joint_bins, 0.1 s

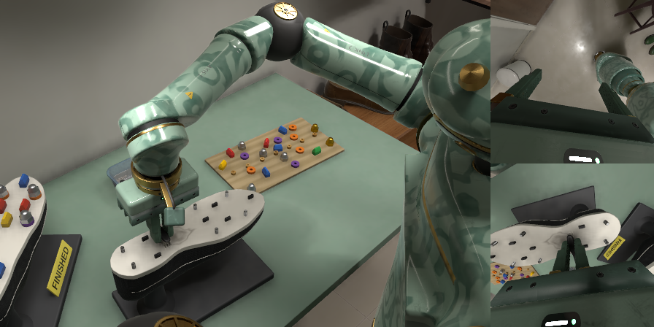R joints 118 11 -102 87 -108 101 -97, 513 -17 185, 6 -5 -100, 65 76 0, 11. L joints 126 13 70 109 23 116 14, 201 580 301, 0 0 -100, 0 -100 0, 110. Torso joints 258. Base. Camera 273 466 787, 16 -74 -66, -97 -23 2

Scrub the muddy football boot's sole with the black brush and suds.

128 128 128 127 128 128 128 0 128 128 128 128 128 128 128 255 128 128 128 128
